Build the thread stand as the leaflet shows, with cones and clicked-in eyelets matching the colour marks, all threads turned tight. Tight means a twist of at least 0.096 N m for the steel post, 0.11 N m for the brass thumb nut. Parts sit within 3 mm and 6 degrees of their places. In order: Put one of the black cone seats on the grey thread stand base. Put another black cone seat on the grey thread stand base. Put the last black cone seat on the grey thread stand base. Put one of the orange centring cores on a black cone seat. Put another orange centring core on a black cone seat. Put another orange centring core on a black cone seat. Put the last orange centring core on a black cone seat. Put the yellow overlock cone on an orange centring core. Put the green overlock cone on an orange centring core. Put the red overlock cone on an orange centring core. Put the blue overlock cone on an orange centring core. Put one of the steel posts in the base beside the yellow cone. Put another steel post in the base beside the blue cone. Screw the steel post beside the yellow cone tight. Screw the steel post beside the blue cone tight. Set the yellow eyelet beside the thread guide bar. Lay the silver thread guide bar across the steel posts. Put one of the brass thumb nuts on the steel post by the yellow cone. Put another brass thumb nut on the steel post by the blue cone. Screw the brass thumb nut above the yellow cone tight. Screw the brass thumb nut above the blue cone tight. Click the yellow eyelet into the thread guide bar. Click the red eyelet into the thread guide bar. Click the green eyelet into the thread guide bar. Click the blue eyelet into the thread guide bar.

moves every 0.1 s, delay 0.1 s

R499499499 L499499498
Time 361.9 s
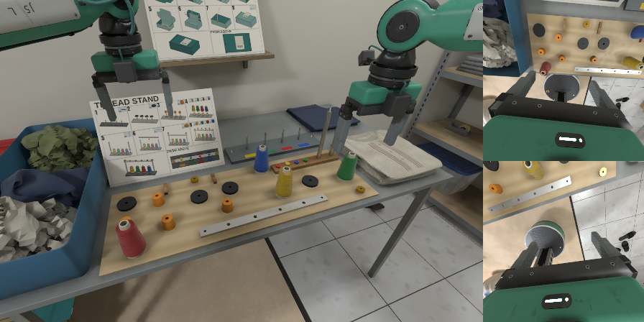C536 R562567351499600500597501523110e627503285 L443557367500600500597500522110e389515292 E487536

B501498500
B503493501
B507486501
B511480501
B514473502
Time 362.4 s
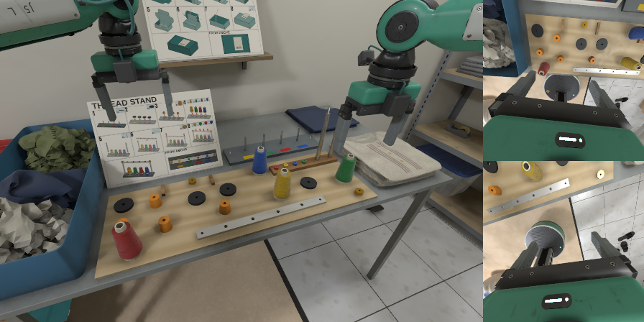C536 R562567352499600500597500523110e627503286 L443557368500600500597500522110e390515293 E487536

L502500501 B517467503
B520461503
B523456503
B525451504
B527448504
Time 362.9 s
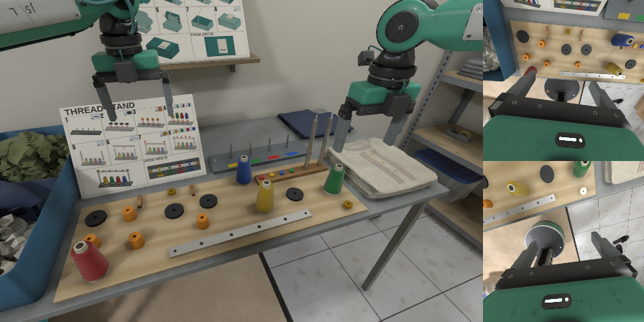C536 R562567352499600500597501523110e627503285 L443557368500600500597500522110e390515292 E487536

B529444504
B530442505
R500499498 B531439505
B532438505
B533437505
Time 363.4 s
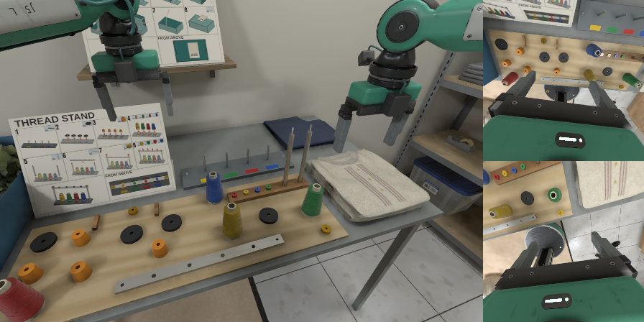C536 R562567351499600500597501523110e627503285 L443557368500600500597500522110e390515292 E487536

B532438505
B532439504
B531441504
B529442503
B528444504
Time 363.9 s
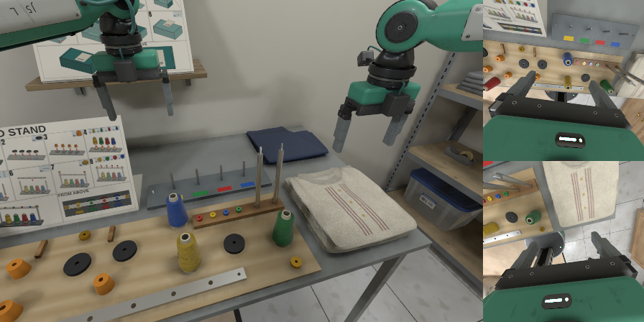C536 R564566353501600501597499523110e634504288 L445557369502600501597498523110e397516295 E487536

B526448505
B523454503
B520460503
B518467503
B515473503
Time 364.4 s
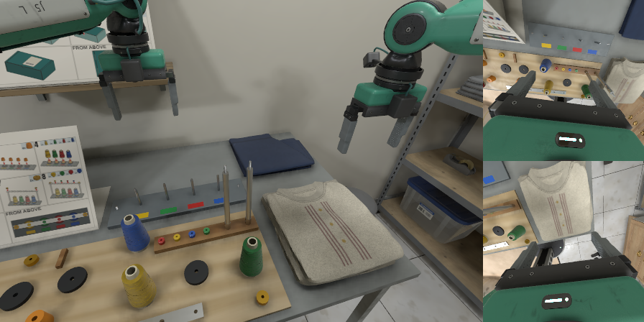C536 R565567352499600500597501523110e633505285 L446557368500600500597500522110e395515294 E487536

B512479502
B509484501
B505490501
hold
hold
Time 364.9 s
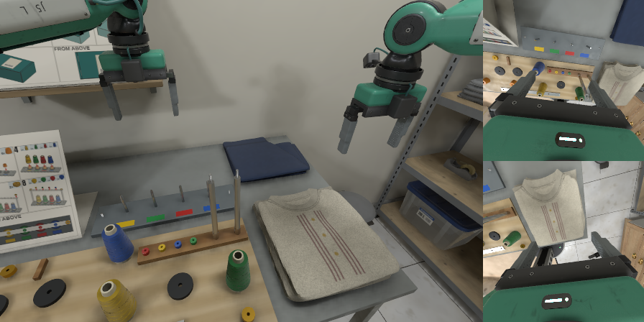C536 R566568352499600500597501523110e633505284 L446557368500600500597500522110e395515294 E487536

hold
hold
hold
hold
hold
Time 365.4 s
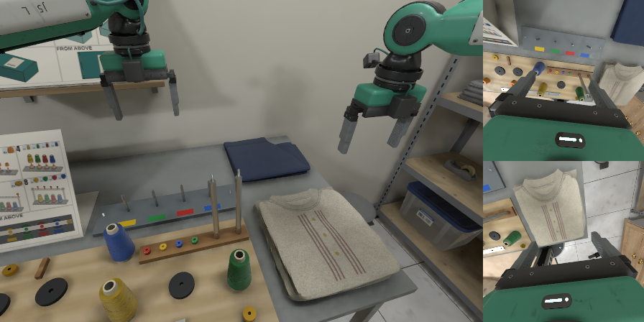C536 R566568352499600500597501523110e633505285 L447557368500600500597500522110e396515294 E487536

hold
R501501499 E504502
E524512
E554527
E582541
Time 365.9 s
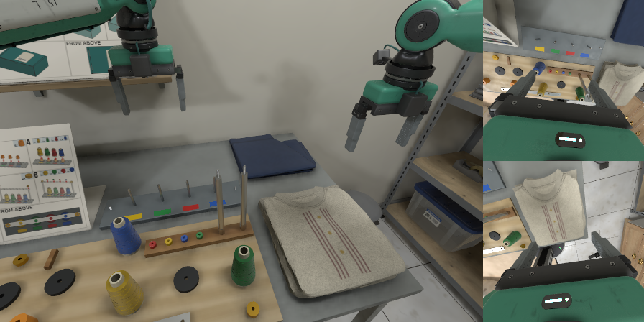C539 R577567346499600500599501514110e638504273 L459556373500600500599500514110e403514303 E492538

E593547
E582541
E553527
hold
hold
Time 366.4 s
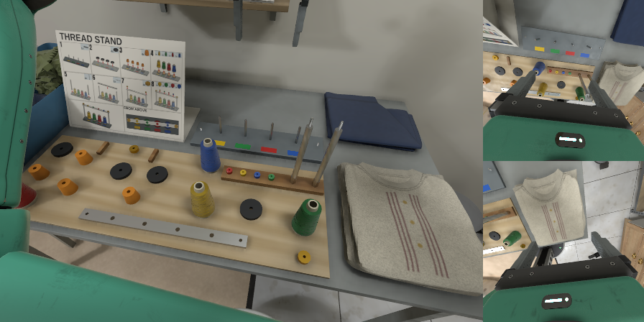C550 R614563310499600500597501476110e645500220 L515552379500600500597500476110e437510335 E514549

hold
hold
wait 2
R501497498
R501493498
R501489498
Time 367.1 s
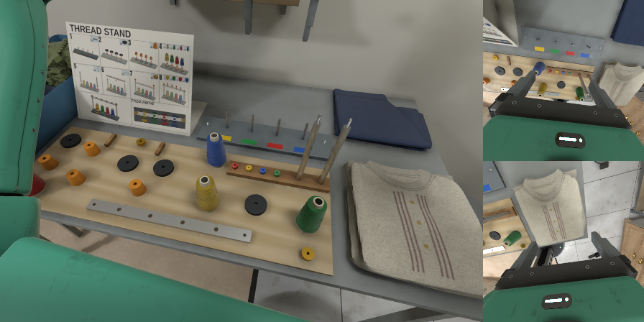C550 R615561309499600500597501475110e644500218 L517552378500600500597500475110e438510336 E515550

R501488498
R501490499
R501493499
hold
R502500498
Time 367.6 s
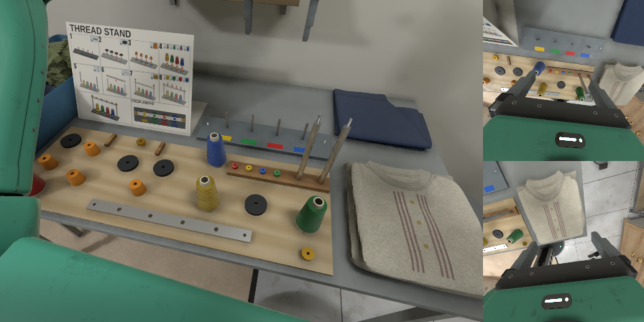C550 R615556309499600500597501475110e643498218 L517552378500600500597500475110e438510336 E515550

hold
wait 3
R502501498
R503501497
hold
hold
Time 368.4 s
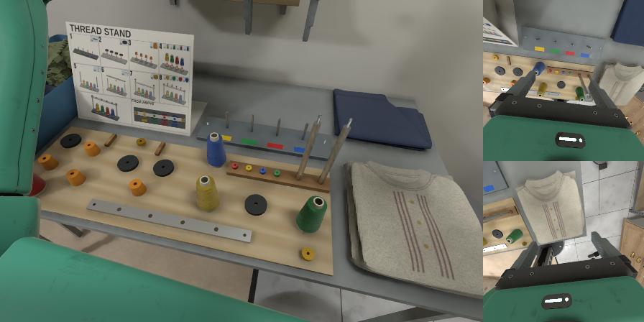C550 R616556309499600500597501475110e643499217 L517552378500600500597500475110e438510336 E515550

hold
L496501497
L489503494
L481511492
L475520490
L470529488500499500500
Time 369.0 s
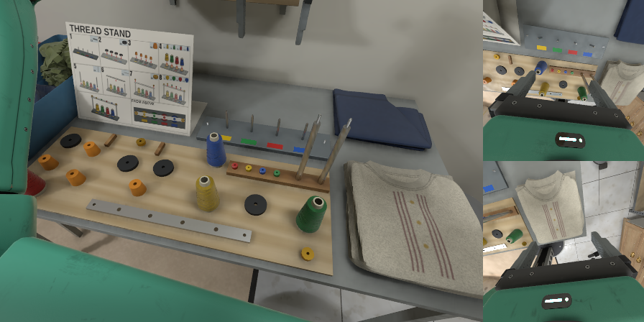C550 R615556309499600500597501475110e643499217 L510556376500600500597500475110e428512336 E515550

L466533487
L465535487e451516494
L465535486500499501495
L466534486
L465535486499499500485
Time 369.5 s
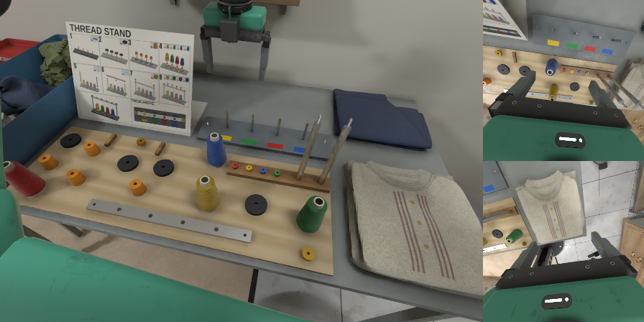C550 R616556309499600500597501475110e644499217 L491574369500600501597500477105e407519333 E515550

L465535487
L465535487500500500485e456522485
L465535486e459521483
L465534486500499501495
L465534487
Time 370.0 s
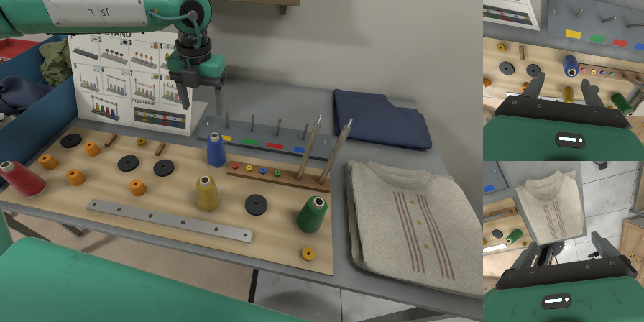C550 R616556309499600500597501475110e644499217 L473592363500600500597500477075e391528328 E515550

L465535487500499500500
L465535487
L466534487
L469532487e468521473
L473529489
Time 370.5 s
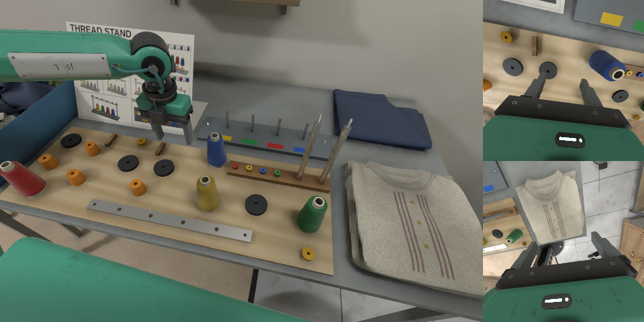C550 R616556309499600500597501475110e644499217 L452613356500600500598500479070e371542316 E515550

L480526492500499500500
L486523494
L493517496
L497511497
L499505499
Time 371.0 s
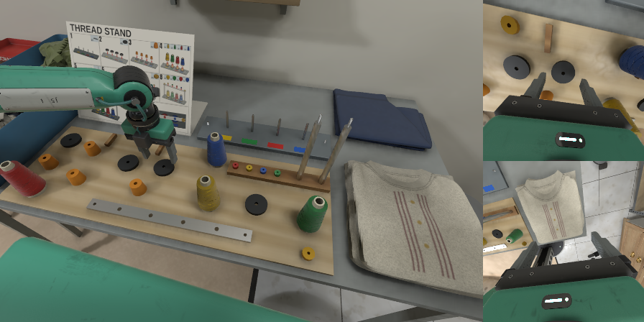C550 R616556309499600500597501475110e644499217 L443625353500600500598500479070e366547311 E515550

L501502499
R501501498
hold
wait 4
L502500498
hold
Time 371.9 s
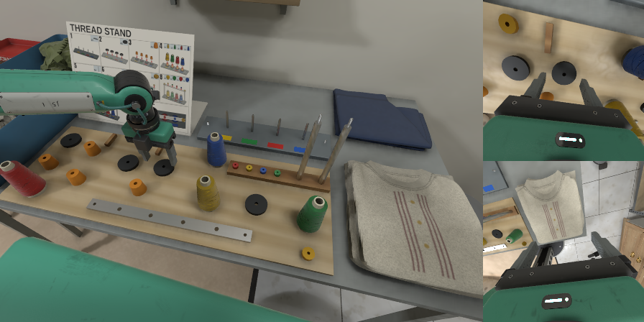C550 R616556309499600500597501475110e644499217 L443626352500600500598500479070e366547311 E515550

hold
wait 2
R503501498
R505500496501501500500
R507500494501503501500
R509500492501504501500
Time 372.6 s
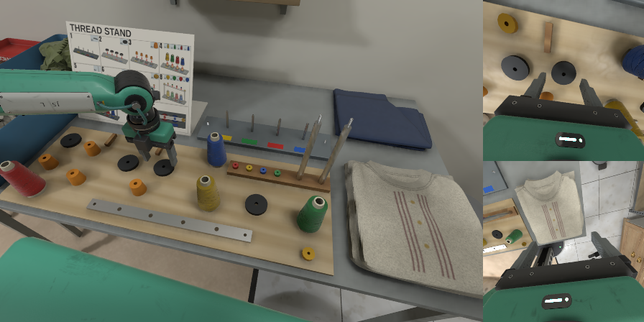C550 R617556308499600501597501474110e644500217 L443626352500600500598500479070e366547311 E515550

R511500491501504501500e495492497
R512501490502505502500e495493494
R513502489502506502500e496496492
R515503486502506502500e497498490
R516503485502506502500e499500488
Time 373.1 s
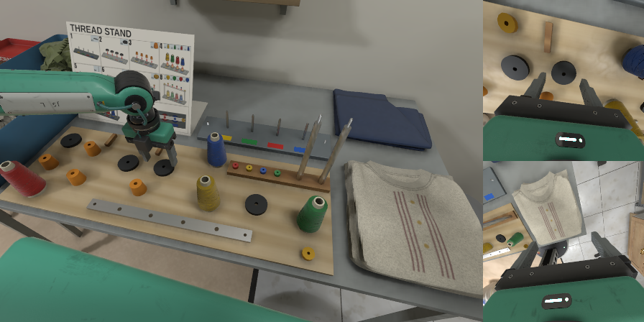C550 R624557303496600504593505464110e647504207 L443626352500600500598500479070e366547311 E515550

R516504484502507503500e500502487
R516506484502508504500e500504485
R516507484503508504500e501506485
R515509483503508505500e502509484
R513512483502508506500e502511485
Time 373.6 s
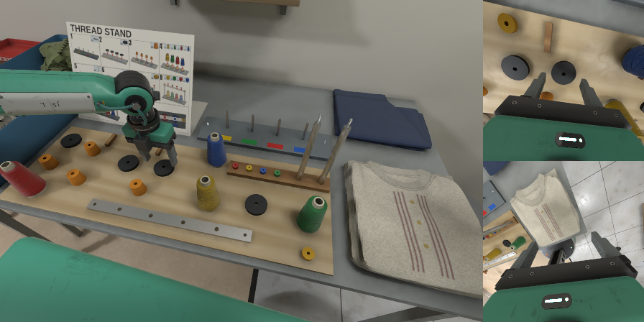C550 R631560295489599510586515452110e651514196 L443626352500600500598500479070e366547311 E515550

R510514485502507506500e502512487
R508515487502507507500e503514488
R505517488502507507500
R502519489502506508500
R499519491502504508500e505520494
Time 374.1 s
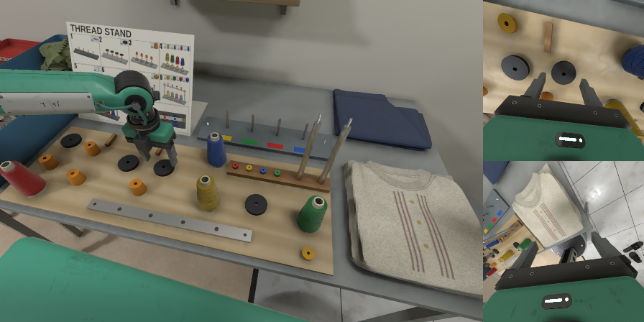C550 R633569289477596516577528442110e654529187 L443626352500600500598500479070e366547312 E515550

R495520494502503508500e506523498
R490521497501502508500e508527503
R486521501501501509500e511535510
R482520504501499508500e513541516
R478518507501498508500e513542523
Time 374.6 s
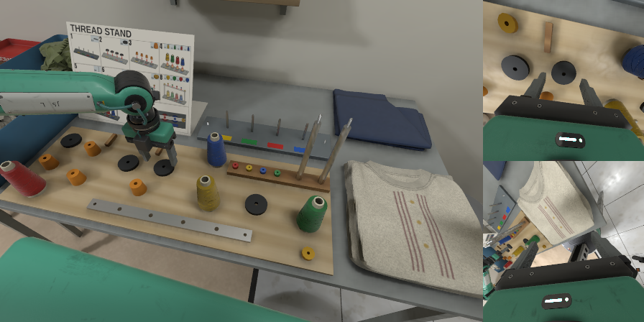C550 R628578290464591519570540441110e657541185 L443626353500600500598500479070e366547312 E515550

R474516510500497507500e514543529
R470514512500496506500e512543535
R468511512500495505500e512540539
R467509511500494504500e509534542 Le495502493
R466507511500493503500e507529546
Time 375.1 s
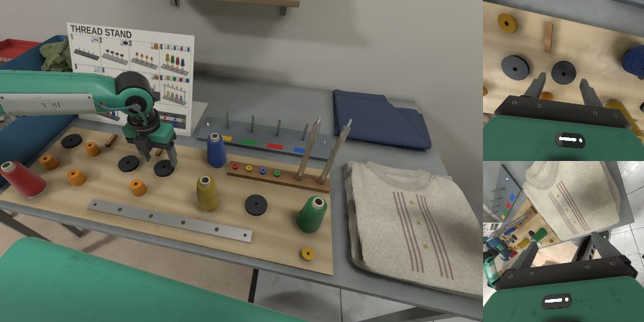C550 R610585297452586516569548446110e662560199 L443626352500600500598500479070e366547311 E515550

R461505512500492502500e506522552
R462503511500491501500e504513551
R465502508500492499500e501505551
R465501506499492497500e501501551
R467500505499492496500e499497552
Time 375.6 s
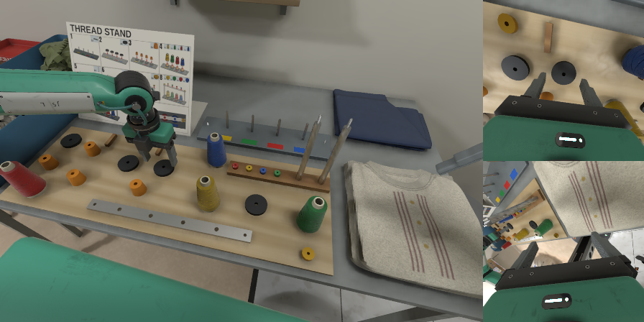C550 R589586303451587507577547457110e664564220 L443626352500600500598500479070e366547311 E515550

R469500503500492495500e496492552
R472500501500493494500e495485548
R475500500500493494500e492481547 Le495502494
R477500499500494493500e491479545
R480501498500495492500e489475543
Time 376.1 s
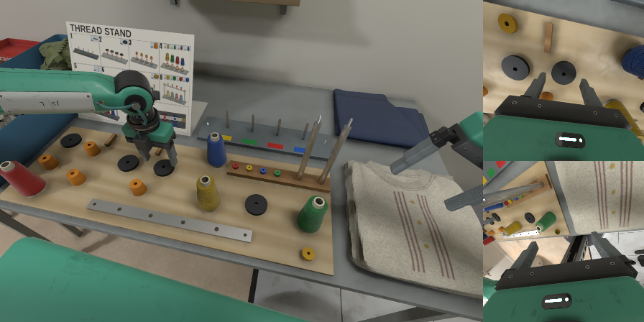C550 R573585304462593500588536468110e662557238 L443626352500600500598500479070e366546311 E515550

R484501497500495492500e487473540
R486502496500495491500e487474538
R489502496500496491500e485472536
R492501497500497491500e484469533
R494501496501498492500e484471529
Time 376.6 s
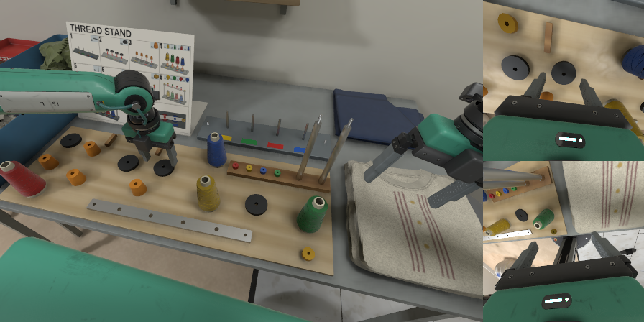C550 R565586303479598498595520476110e657543250 L443626352500600500598500479070e366546311 E515550

R496502496501498492500e484472526
R498502497501498492500e484473525
R499501497501499493500e482474524
R500501497500499494500e484476521
R501501497500499495500
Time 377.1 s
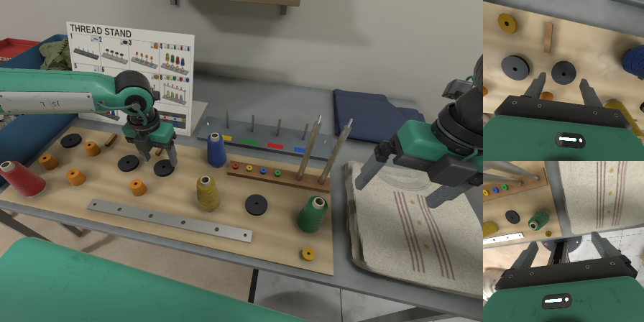C550 R563586302493600499598506479110e653532255 L443626352500600500598500479070e366546311 E515550

R501501498501500496500e484481519
R502501498501500496500e485480517
R502500498501500497500e486484516
Re488488515
R501501499500500499500
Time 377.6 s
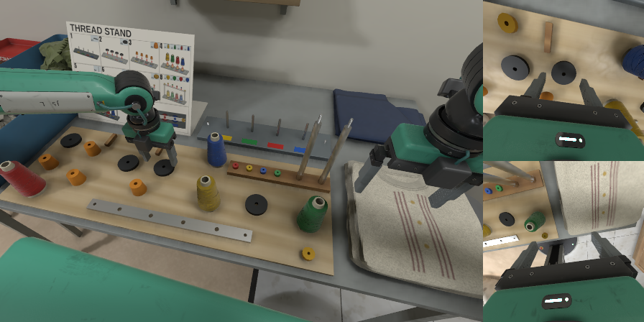C550 R564586301500600500598500479110e651527256 L443626352500600500598500479070e366546311 E515550

hold
hold
hold
L502505499
L502510499
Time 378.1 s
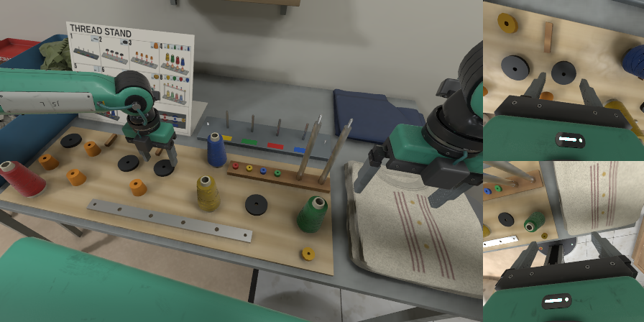C550 R564586301500600500598500479110e650527257 L443627352500600500598500479070e366546312 E515550

L501514500
L501516500
L501513499
L501508499
L501504499
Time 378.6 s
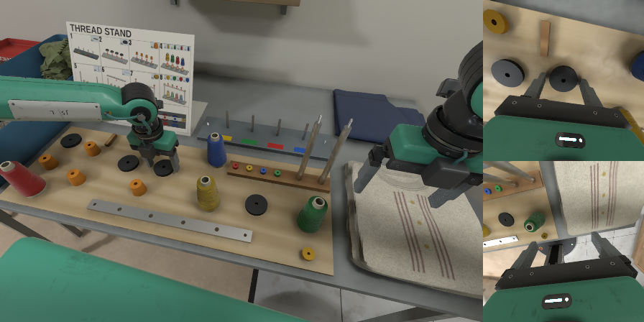C550 R564586301500600500598500479110e650527257 L443633352500600500598500479070e367548313 E515550

hold
hold
L502500499500500500477
hold
hold
hold
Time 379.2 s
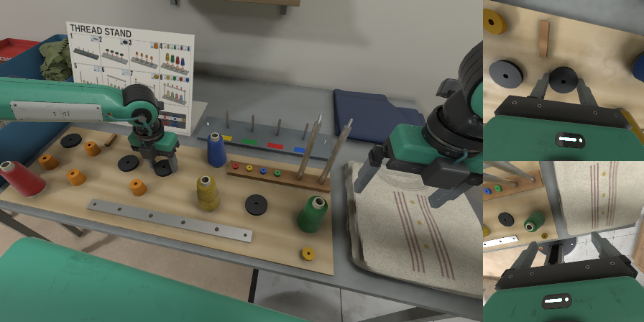C550 R564586301500600500598500479110e650527257 L444634353500600500598500479056e367549313 E515550

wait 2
L501493499
L503485500
L510475504
L518467509500500501500
L526462514
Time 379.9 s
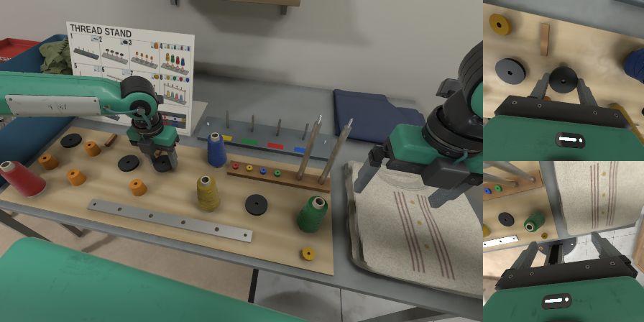C550 R564586301500600500598500479110e650527257 L446625354500600500598500479056e370545315 E515550

L532462517e518483515
L535462519e521482516
L537465520e525483517
L541476523e530487520
L544487525e534492522
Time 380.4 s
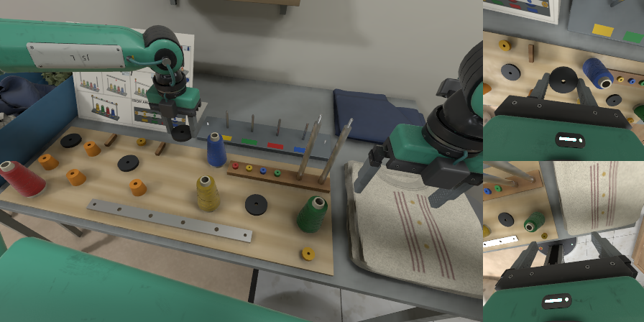C550 R564586301500600500598500479110e650527257 L462606363500600500598500479056e382535325 E515550

L547497526e537498523
L548503527e539502522
L548506527
L547507527
L544508526
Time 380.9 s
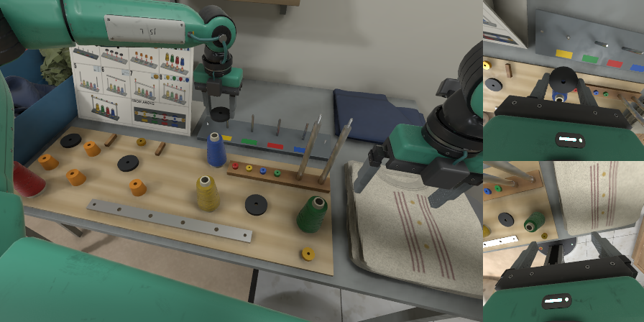C550 R563586301500600500598500479110e650527257 L490604380499600499598501479056e414533341 E515550

L540509523
L533512518
L525513514
L515512508
L507510503
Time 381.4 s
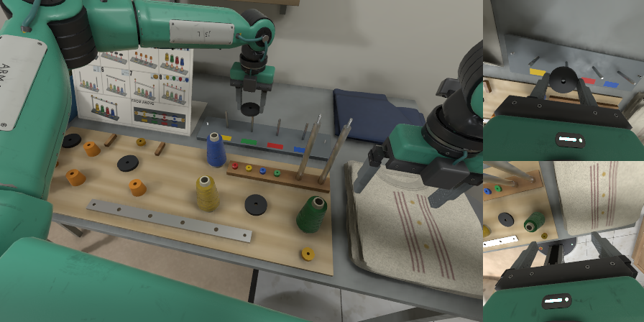C550 R563586301500600500598500479110e650527257 L508610391499600500598500479056e431538346 E515550

L502506501
L501503500
hold
hold
hold
